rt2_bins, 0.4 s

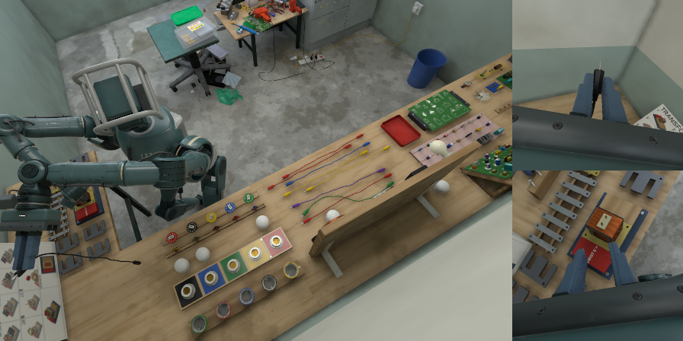R 346 -248 164, 3 -64 -77, -100 -4 0, 30. L 546 140 561, 88 39 -27, 40 -92 0, 13. Base. Camera 408 700 1145, -41 -25 -88, -40 91 -8

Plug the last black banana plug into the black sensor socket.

0 128 128 128 128 128 128 185 128 128 128 128 128 128 254 104 150 143
